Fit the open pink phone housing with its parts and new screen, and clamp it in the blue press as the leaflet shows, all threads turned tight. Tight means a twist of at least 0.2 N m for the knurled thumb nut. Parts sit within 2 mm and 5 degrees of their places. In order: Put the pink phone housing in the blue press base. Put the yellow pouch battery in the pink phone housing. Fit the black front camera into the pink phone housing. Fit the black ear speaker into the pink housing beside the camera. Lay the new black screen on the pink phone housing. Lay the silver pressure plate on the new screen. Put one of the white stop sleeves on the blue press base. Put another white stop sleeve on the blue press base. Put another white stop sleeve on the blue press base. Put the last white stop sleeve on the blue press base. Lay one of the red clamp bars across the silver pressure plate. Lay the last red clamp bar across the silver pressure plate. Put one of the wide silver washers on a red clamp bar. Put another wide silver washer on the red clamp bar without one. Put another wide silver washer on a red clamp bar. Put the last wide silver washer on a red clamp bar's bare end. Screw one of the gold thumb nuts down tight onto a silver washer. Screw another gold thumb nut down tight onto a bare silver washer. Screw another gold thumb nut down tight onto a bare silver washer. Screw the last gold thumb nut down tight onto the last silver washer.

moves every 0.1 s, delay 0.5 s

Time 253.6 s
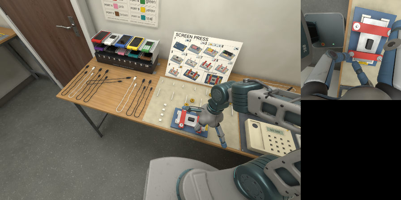C554 R566653322499600500581500559016t500483657i624500638m500517657r376500638e587549265

Rt500468492
Rr507500503
hold
hold
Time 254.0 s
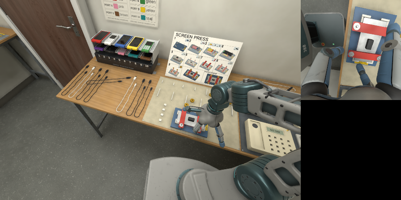C554 R566653322499600500581500559079t500449665i613500647m500547665r387500647e587549265

R501497502t500512500i487500500m500489499r513500500
R503493506500498500500
R506492511500494500500t500511500i488500500m500489500r512500500
R509493516500488500500t500511500i489500500m500489500r511500500
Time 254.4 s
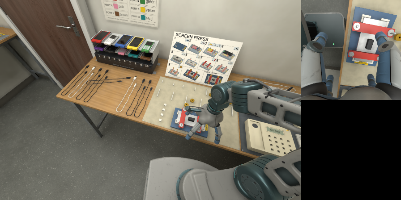C554 R566653322499600500581500559161t500407657i594500657m500592658r406500657e587549265

R512494522499482499500t500512500i488500500m500488500r512500500
R515495526500477499500t500511500i488500500m500489500r512500500
R517497530500471500500t500511500i488500500m500489500r511500500
R519497533500467500500t500511500i488500500m500489500r512500500
R520499535500465500500t500511500i488500500m500489500r512500500
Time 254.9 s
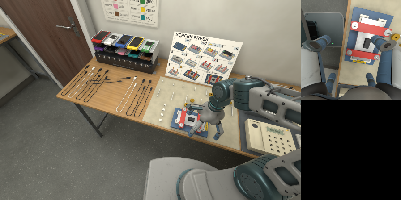C554 R567651324499600500578501562145t500419658i581500657m500582658r418500658e587549265

R520500535500464499500t500511500i488500500m500489500r511500500
R520501534501464499500t500512500i488500500m500488500r512500500
R520502534501463500500t500512500i488500500m500488500r512500500
R520504535501463500500t500512500i488500500m500488500r512500500
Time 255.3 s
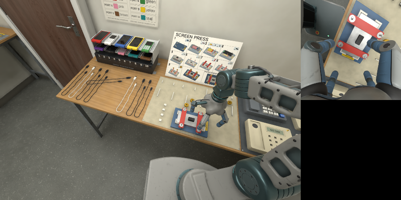C554 R573649335499600499554501584119t500432658i568500658m500570658r431500658e586550273

R520505535501464499500t500513500i488500500m500488500r512500500
R519506535501464499500t500513500i487500500m500487500r513500500
R520507534501464500500t500506500i488500500m500487500r513500500e507517531
R519510533500467500500t500506500i494500500m500493500r506500500
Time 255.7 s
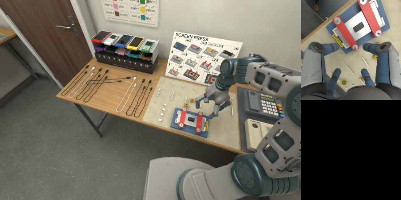C554 R581649349500600498505502600091t500447658i554500658m500557658r445500658e586552285

R518512530501470499500i495500500m500494500r506500500
R514513527501475499500t500504499i496500499m500496499r504500499
R512514522501481499500t500506498i491500497m500491497r509500497
R509515516501487500500t500501500i499500500m500498500r501500500
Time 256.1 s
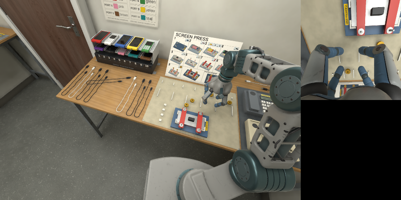C554 R590650364500600499454501589061t500462658i540500658m500542658r459500658e587556298

R506515512501492500500t500499501
R504513507t500497501
R502511503
R501506501i501500500
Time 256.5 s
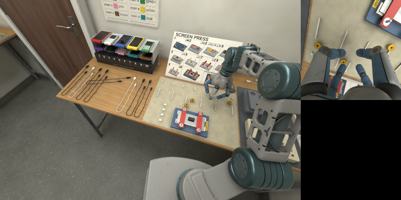C554 R597655376500600498421501561047t500468658i532500658m500533658r467500658e590563310

hold
hold
hold
Rt500506500i495500500m500495500r505500500
